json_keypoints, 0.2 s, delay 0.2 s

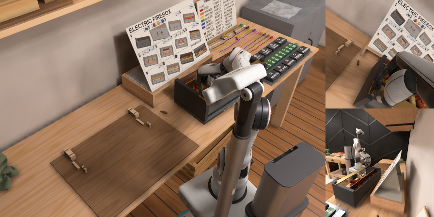R 451 -159 198, 2 4 -100, 99 14 2, 11, tips 19 44 177, 22 90 178, 9 64 99, -14 58 89, -31 57 80. Base. Camera -438 662 1199, 61 -40 -68, -54 -84 0
{"arm": {"points": [448.7, -164.1, 318.1, 435.2, -161.2, 197.9, 466.0, -156.8, 198.5], "thumb": [19.3, 44.3, 177.0], "index": [22.0, 89.8, 178.4], "middle": [9.0, 63.7, 98.6], "ring": [-13.8, 58.3, 88.7], "little": [-30.7, 57.3, 79.7]}, "base": [0.0, 0.0, 0.000]}

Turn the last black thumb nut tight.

{"arm": {"points": [448.7, -162.9, 318.4, 432.5, -160.3, 198.2, 468.4, -155.2, 198.9], "thumb": [9.7, 41.6, 176.5], "index": [31.7, 92.4, 178.2], "middle": [8.9, 63.6, 98.7], "little": [-30.4, 57.3, 79.8]}, "base": [-0.1, 0.1, 0.000]}
